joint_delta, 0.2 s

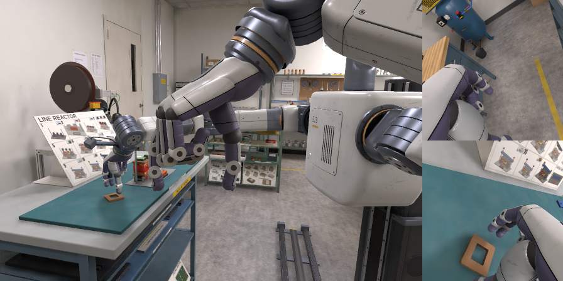R joints 86 15 -88 55 48 -92 94, 732 -176 917, 0 -1 -100, 59 -81 1, 69, tips 14 5 124, 24 88 126, 6 88 125, -10 40 66, -21 39 59. L joints 125 81 -94 117 86 -84 36, 470 370 1124, 0 0 -100, -100 0 0, 45, tips 15 -6 124, 15 -88 126, 7 -44 74, -10 -40 66, -21 -39 60. Torso joints 645. Base. Camera 470 665 1223, -6 -98 -18, -100 6 2

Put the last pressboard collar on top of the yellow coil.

R500499500500498501501501t500500500i500501500m500500500r500500500l500500500 L500501500500500500500500t500500500i500499500m500500500r500500500l500500500
